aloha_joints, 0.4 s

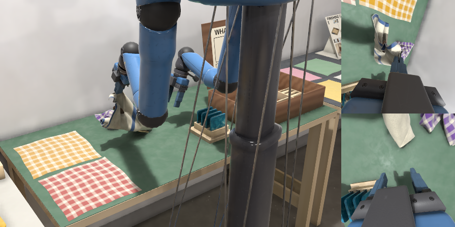R joints 22 8 92 22 -103 -94, 474 -286 919, 8 36 -93, 97 -22 0, 66. L joints -32 11 108 -10 -89 107, 536 -24 1043, 52 -11 -85, 83 -19 53, 2. Torso joints 797. Base. Camera -681 1035 1678, 60 -68 -42, -75 -66 -1
[-0.562, 0.196, 1.878, -0.181, -1.545, 1.862, 0.02, 0.382, 0.136, 1.614, 0.387, -1.796, -1.647, 0.70, 0.797, 0.000, 0.000, 0.000]

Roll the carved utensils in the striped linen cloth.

[-0.561, 0.194, 1.886, -0.179, -1.543, 1.863, 0.03, 0.382, 0.136, 1.614, 0.387, -1.796, -1.647, 0.70, 0.797, 0.000, 0.000, 0.000]
